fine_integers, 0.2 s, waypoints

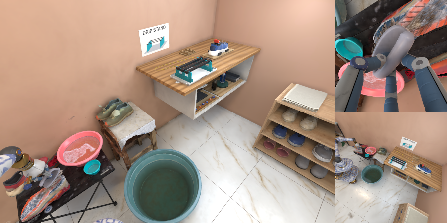R 353 458 617, 16 0 -99, 10 99 2, 0, tips 0 -7 146, 5 2 145, -5 2 146. Base. Camera 32 -282 1409, 75 15 -64, 16 -99 -5
35270,45825,61650,1569,29786,126,0,0,-717,14570,507,237,14543,-480,229,14624,0,0,0

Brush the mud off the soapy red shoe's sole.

33851,47141,61145,3856,29164,171,3143,0,1624,12997,-2280,-1264,12080,2498,-1490,11865,0,-2,-1
